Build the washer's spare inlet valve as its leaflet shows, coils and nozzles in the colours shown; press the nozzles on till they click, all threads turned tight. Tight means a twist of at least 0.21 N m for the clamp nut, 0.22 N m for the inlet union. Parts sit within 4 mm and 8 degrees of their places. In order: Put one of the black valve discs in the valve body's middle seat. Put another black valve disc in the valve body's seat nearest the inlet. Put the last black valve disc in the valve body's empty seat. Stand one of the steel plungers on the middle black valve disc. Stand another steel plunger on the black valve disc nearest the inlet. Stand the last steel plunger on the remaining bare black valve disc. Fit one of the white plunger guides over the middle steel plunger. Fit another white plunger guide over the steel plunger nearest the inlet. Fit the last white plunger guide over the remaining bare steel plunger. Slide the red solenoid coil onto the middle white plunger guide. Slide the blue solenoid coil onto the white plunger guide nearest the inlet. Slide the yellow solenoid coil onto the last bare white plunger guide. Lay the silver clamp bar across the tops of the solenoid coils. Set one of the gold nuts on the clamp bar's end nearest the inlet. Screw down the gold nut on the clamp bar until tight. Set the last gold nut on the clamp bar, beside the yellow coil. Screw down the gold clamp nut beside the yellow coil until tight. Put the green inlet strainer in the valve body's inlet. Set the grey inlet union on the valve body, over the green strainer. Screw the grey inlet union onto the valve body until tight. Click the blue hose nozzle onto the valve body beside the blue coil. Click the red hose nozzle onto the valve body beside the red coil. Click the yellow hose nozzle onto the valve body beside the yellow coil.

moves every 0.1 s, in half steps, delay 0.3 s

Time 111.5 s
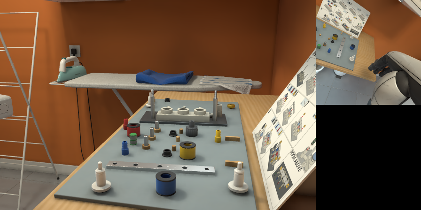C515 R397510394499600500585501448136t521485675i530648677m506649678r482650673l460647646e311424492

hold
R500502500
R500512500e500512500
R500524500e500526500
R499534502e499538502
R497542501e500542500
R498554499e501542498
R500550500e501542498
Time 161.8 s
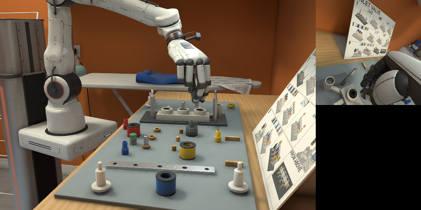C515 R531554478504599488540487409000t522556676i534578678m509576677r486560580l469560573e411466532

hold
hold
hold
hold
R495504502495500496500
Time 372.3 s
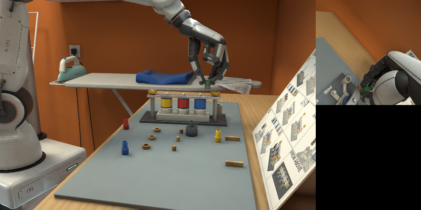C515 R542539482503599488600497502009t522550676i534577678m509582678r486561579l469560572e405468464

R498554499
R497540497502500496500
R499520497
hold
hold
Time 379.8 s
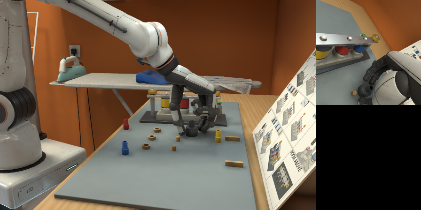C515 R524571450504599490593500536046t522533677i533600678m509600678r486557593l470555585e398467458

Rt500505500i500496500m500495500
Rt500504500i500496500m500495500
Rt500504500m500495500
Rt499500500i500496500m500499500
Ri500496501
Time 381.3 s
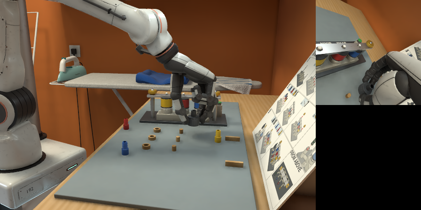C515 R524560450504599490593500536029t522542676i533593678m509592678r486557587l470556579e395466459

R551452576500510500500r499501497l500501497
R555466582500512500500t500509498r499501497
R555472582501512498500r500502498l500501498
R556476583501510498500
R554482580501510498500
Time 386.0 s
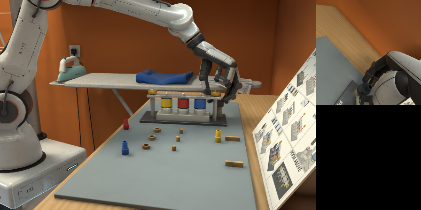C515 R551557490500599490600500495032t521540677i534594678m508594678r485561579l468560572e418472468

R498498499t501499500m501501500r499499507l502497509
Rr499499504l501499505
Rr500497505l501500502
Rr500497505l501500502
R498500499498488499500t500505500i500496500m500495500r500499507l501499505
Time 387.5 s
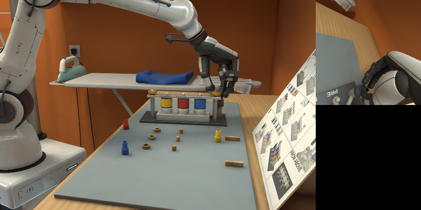C515 R551554490510598481587500550021t521546676i534588678m509588678r486557593l470556584e417472465

R496516498
R496530498502502501500
R496524498501520503500
R498510499499538502500t501502499
R500508500498546499500t502503499
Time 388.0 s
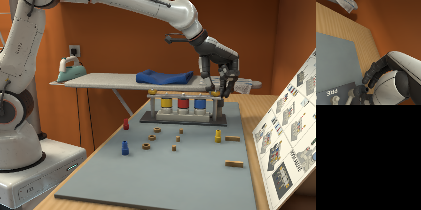C515 R551555490511598482586500551024t521544677i534588678m509589678r486557594l470556585e417472465

R500508500498548499500t503503499
R500506500499550502500
R502506501497556501500t503506499i499497499m500498499r500500499l500500499
R502504501498562499500t503510498i499495499m500496499r500500496l500500496
R501504498498564499500t503516496i498492498m499493498
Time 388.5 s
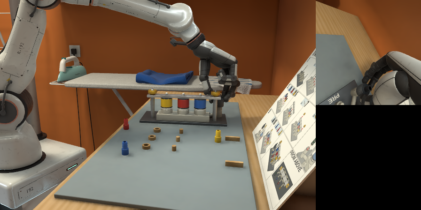C515 R551557490504598480598500522027t519542677i534591678m509589678r486557594l470556585e418472468

R501504498497566501500t504518496i498491498r500500496l501501496
R503504499497566501500t504516496i499492498r500500496l501501496
R503504499497566501500t504514497m500495498r500500496
R502506496497566503500t504512497i499494498m500496498r500501496l501501497
R501504498497564503500t504510498i499495499m500497499r500501496l500501497
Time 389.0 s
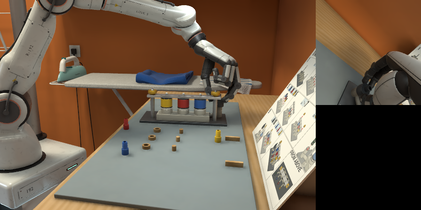C515 R551557490493598482594500466025t519543676i534590678m508588678r486557590l470556581e426477474

R501494498497544501500t504508498i499496499m500498499r500501496l500501497
R498478499499518502500r499501496l500501497
R498474499499486502500t503507499l500501497
R496484500497454501500t501503500i499496499r499502498
R494494499498438499500t500495502i500502501m501503502r500501503l501499502
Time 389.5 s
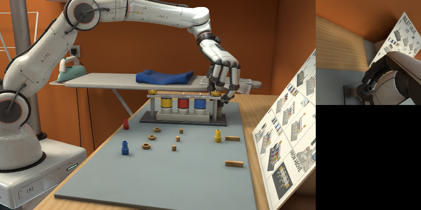C515 R552557490484598488561500420024t519544676i534590678m508588677r486558583l470558575e441489483

R494496499501434498500t500494502r500499511l501497507
R494496499501436498500t500496501
R493496501502434496500m500501500l500499505
R494496499503434497500r500500503l500500502
R494496499503436497500r500500503l500500502
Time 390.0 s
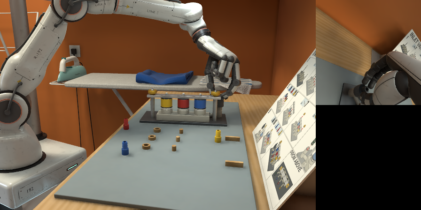C515 R552554490488598481587501450021t521545677i533588678m509588678r486558585l470557576e431480477

R495498497503440497500l500500502
R495498497503442497500l501500503
R495496497503446499500
R495496497503452499500
R495498496503452499500
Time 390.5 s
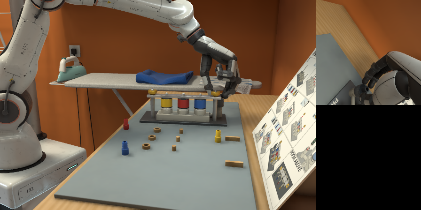C515 R551554490502598478599501514023t521544677i533589678m509589678r486557594l469556582e418472468

R497508497503464499500
R499522497
R498526499504510500500
R498516499502532501500
R500510500500544500500i500498499
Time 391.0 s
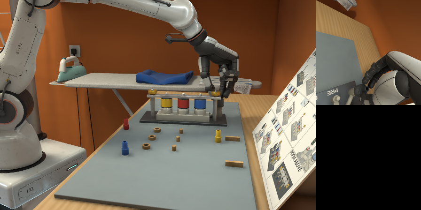C515 R551555490510598481586501550023t521544677i533589678m509589678r486557594l470556584e417472465

R500504500500548500500t502504499
R500502500500550500500t502505499i500497499m500499500
R500502500498554499500
R502502501498560499500t502506499i499496499m500498499
R503502499497566501500t503506499
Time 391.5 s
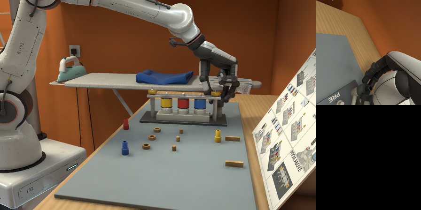C515 R551558490505598481597500526028t520541677i534591678m509590678r486557594l470556584e418472467

R503502499497566501500t503507498
R501502498497566501500i499495499m499498499
R501500498497564501500t503508498
R501500498497564501500m499497500
R501500498497566501500t503509499
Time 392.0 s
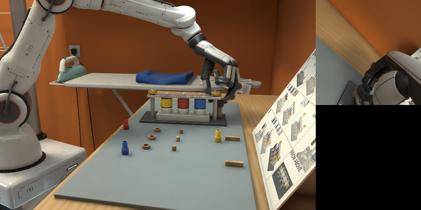C515 R551558490494598482595500470028t520541677i534590678m509590678r486557594l470556584e425476474

R501494498497556503500i499494499m500497500
R500480500498530504500t503510498i499494498m501498499
R498472499499498502500
R496476498498466499500t502510498i498493498
R494490499498444499500t499503499i499497499m500501500
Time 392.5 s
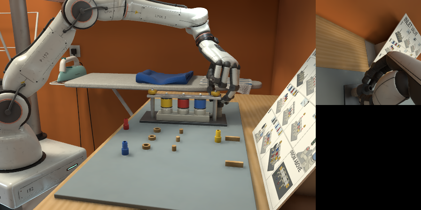C515 R552558490484598487563500422027t521541677i534590679m508589678r486557594l470556584e440488482

R493496501500438500500t498498500i500503501
R494496499501436498500t497497500i501505501
R496498500502434496500t497496501
R494498499503434497500t499496501
R494496499503436497500
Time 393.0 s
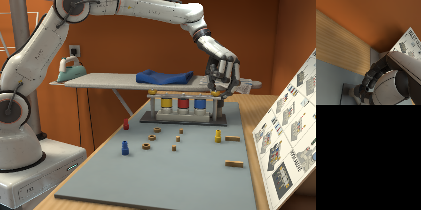C515 R551554490487598482584501446015t524550675i532584677m509588678r486557594l470556584e432481478

R494496499503438497500
R494498499503440497500
R495498497503446499500
R495496496503448499500
R495496496503452499500
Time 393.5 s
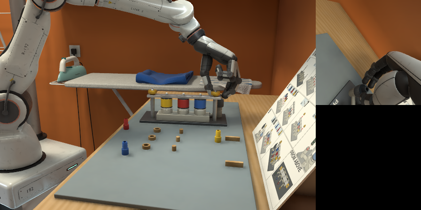C515 R551554490500598478600501504023t522545676i533589678m509588678r486557594l470556584e420473470

R495498496504460500500
R496498498504476500500
R498498499
hold
hold
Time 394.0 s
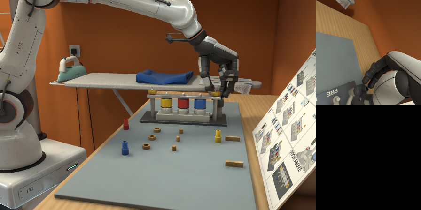C515 R551554490510598480587501549023t522545676i533589678m509588678r486557594l470556584e417472465

R498514499
R500530500500504500500
R500524500500520500500
R500512500500536500500t500502500
R500508500500546500500
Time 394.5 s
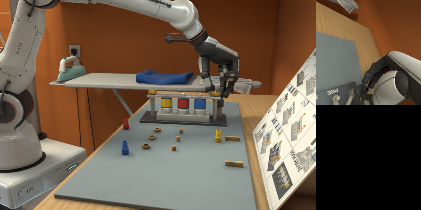C515 R551555490510598482586500552023t522545676i533589678m509588678r486557594l470556584e418472465

R500508500500550500500t502504499i500498500
R500506500498552499500t503505499
R500502500498556499500t503506499i500497500m500499500
R500500500498562499500t504507499
R503502499497564501500
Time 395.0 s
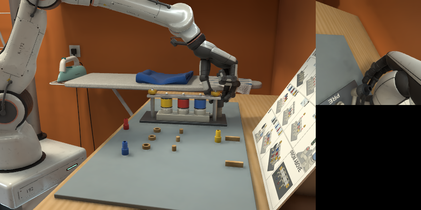C515 R551558490503598481599500517028t519541677i534590678m509589678r486557594l470556584e419473469

R503502499497564501500t504507499i499496499m500498500
R501502498497564501500t504508499
R501502498497564501500t504509499i499496499m500498500
R501502498497564503500
R501502498497564503500t503510498i499495499
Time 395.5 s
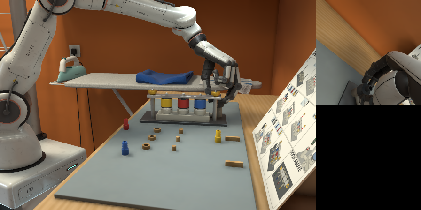C515 R551558490493598482594500465028t520541677i534590679m509590678r486557594l470556584e426477474

R501490498499546502500
R498476499t503510498i499494499
R498472499497486501500t503510497m500497498
R496484500497454501500t502508498i499494498m500499499
R494494499500438500500t500500499i500500499m500501500
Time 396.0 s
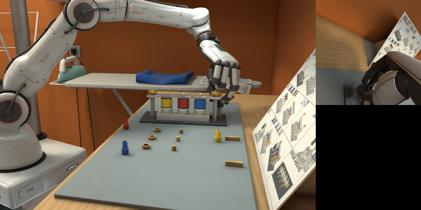C515 R552557490484598488562500421027t521542677i534591679m509590679r486557594l470556584e441488482

R494496499501436498500t499498500i500503500
R496496500501436498500t498497501i500504501
R495496502502436496500t497497501i500503501
R494496499502436496500t498496501
R494496499503436497500
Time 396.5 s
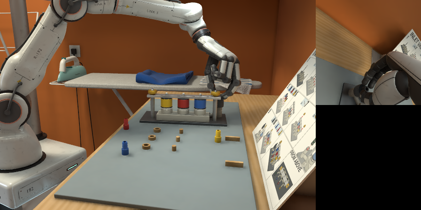C515 R552554490489598482587501450017t524549675i533586677m509588678r486557594l470556584e431480477

R495498497503438497500
R495498497503442497500
R495496497503448499500
R497496497503450499500
R497498497504452500500
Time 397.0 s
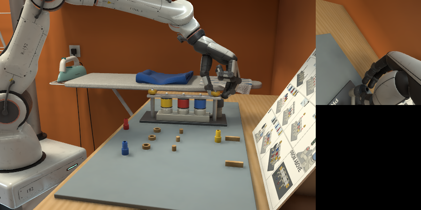C515 R551554490501598478600501509023t521545676i533589678m509589678r486557594l470556584e419473469

R496508498504466500500
R498522499503486499500
R498526499503508499500
R498516499502530501500
R500510500502544501500
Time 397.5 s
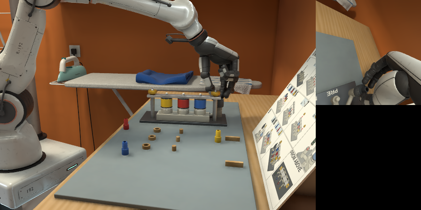C515 R551556490510598481586501551023t521545676i533589678m509589678r486557594l470556584e418472465

R500506500500550500500i500498500
R500504500500552500500t503504500i500497499
R500504500498554499500t503505500
R501504498498558499500
R501504498497564501500t504506499i499496499
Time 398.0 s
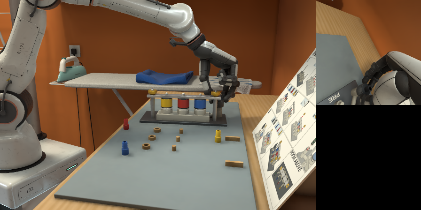C515 R551558490505598481597500525027t519541677i534591679m509589678r486557594l470556584e418472467

R503504499497566501500
R503504499497566501500t504506499
R501504498497566501500t504507499i499495499m500499500
R501504498497564501500t504507498
R501504498497564501500t503508498i499494499
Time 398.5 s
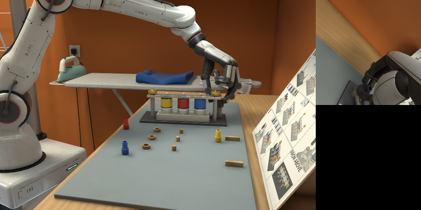C515 R551558490494598481596500470027t520542677i534591678m509589678r486557594l470556584e425476474

R501498498497556501500t503508498
R499482497498532504500i499493498
R498474499499500502500t503509498
R496476498498466499500
R495490502498444499500t501503499
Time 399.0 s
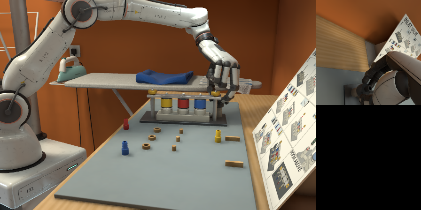C515 R552557490484598488561500421027t521542677i534591679m509589678r486557594l470556584e441489483

R495498502500436500500t499498501i500503501
R496498500501434498500t498497501i501504501
R494496499502436496500t498496501i501504501
R493496501503436497500t498497501
R494496499503436497500
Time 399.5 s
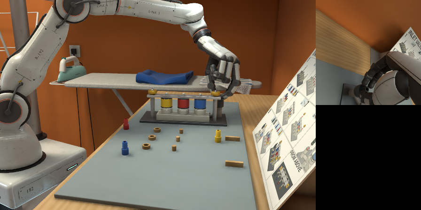C515 R552554490489598481588501452017t524548676i533585677m509589678r486557594l470556584e429479476

R495496497503436497500
R495498497503442499500
R495498497503446499500
R495498497503450497500
R497496497505452498500
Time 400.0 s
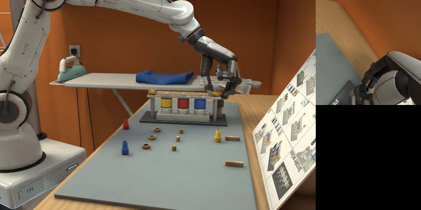C515 R551554490501598478599501510023t521545677i534588678m509589678r486557594l470556584e419473469

R497496497504458500500
R499496497503476499500
hold
hold
hold
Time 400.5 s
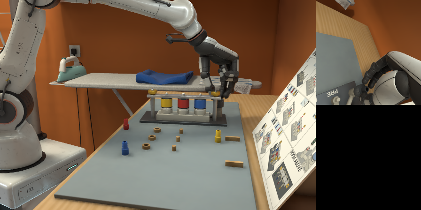C515 R551554490510598481587501549023t521545677i534588678m509589678r486557594l470556584e418472465

R497514501
R497528501500504500500
R498524499500520500500
R498516499502536501500t502501499
R500510500500544500500t503503499i499499500
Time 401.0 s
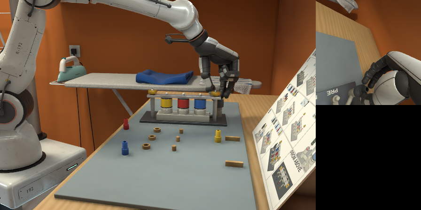C515 R551555490511598482586500551023t521545677i534588678m509589678r486557594l470556584e418472465

R499504502499550502500t504504499i499498500
R499504502497552501500t504505499
R500504500498556499500t504506499i499497500
R500502500498562499500t505506499i499496499
R502502501497566501500t505507499
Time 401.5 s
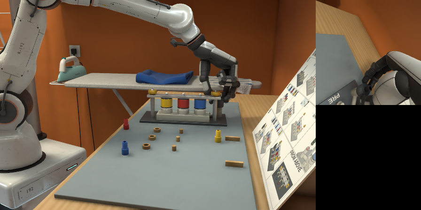C515 R551558490504598481598500522028t519541677i534591678m509589678r486557594l470556584e418472468

R502502501497566501500
R500502500497564501500t504508499i500495499
R500502500497564501500t505509498
R503502499497564501500i499494498
R503502499498564504500t505509498
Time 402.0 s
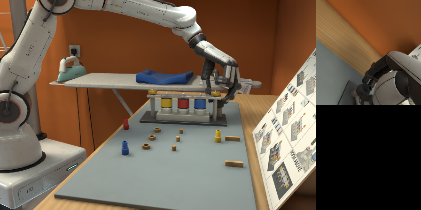C515 R551558490493598482594500465028t520541677i534591679m509589678r486557594l470556584e426477474

R501492498498546504500t505510498i499493498
R500476500i499493498
R497472501498484499500t504511498
R496480500498454499500i499493498
R494494499500440500500t498499500i500501500
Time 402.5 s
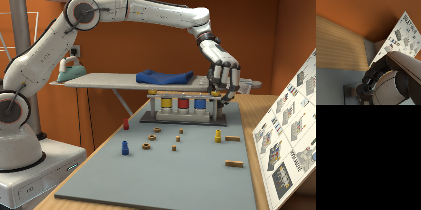C515 R552558490484598488562501421027t521542677i534591678m509589678r486557594l470556584e441488482

R496498500501436498500t497496501i501504502
R494498499501436498500t496495501
R493496501501434498500t497496501i500503501
R494496499502434496500i500501500
R495496497503436497500
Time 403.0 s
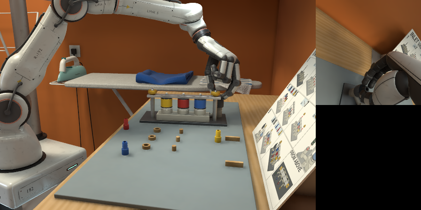C515 R552554490489598482587501450017t524549676i533586677m509589678r486557594l470556584e431480477

R495498497503440497500t500499500
R494498499503442497500
R495498497503446499500
R497496497503450499500
R497498497504452500500
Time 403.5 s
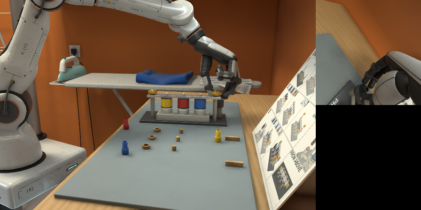C515 R551554490501598478600501508023t521545677i534589678m509589678r486557594l470556584e419473470

R496506498504464500500
R499522497
R498526499503510499500
R498516499502532501500
R500512500500544500500
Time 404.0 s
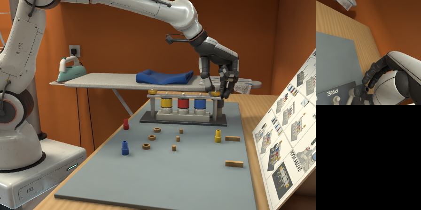C515 R551556490510598481586501551023t521544677i534589678m509589678r486557594l470556584e418472465

R500506500500548500500t501503500
R500504500500550500500t502504499
R501504498500554500500t503505499
R501504498498560499500i499498499
R501504498497564501500t503506499m500498499
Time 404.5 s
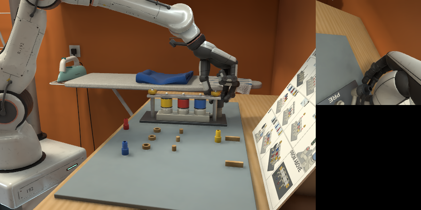C515 R551558490505598481597500525027t520541677i534590679m509590678r486557594l470556584e418472467

R501504498497566501500t503506499i499497499
R501502498496564500500t503507499
R501502498497566501500
R501504498497566501500t503507499i500496499
R502504496497566501500t503508499m500497499
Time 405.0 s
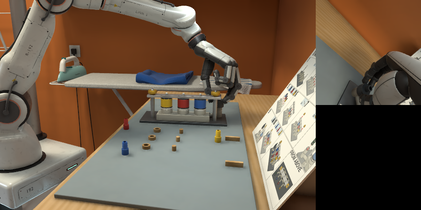C515 R551558490494598482596501470027t520542677i534590678m509590678r486557594l470556584e425476474

R501498498497554503500i499495499
R499482497498528504500
R498472499499500502500t503509498m500496499
R496476498498466499500i499494499
R496492500498444499500t500502499i500498499m500501500
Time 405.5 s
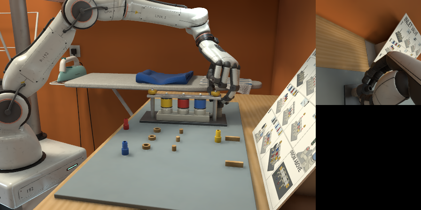C515 R552558490485598488563500423027t521542677i534590678m509590678r486557594l470556584e440488482

R493498501500436500500t498497500i501502500
R494496499501434498500t497496501i501503501
R494496499502436496500t498496501i500503501
R493496501502436496500t499497501
R494498499503436497500
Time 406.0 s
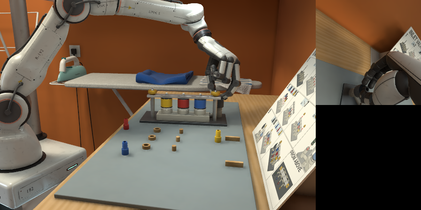C515 R552555490487598482584501446017t524549676i533586677m509588677r486557594l470556584e432481478

R494498499503436497500
R495498497503440497500
R495496497503446497500
R496496498504450500500
R496498498504452500500
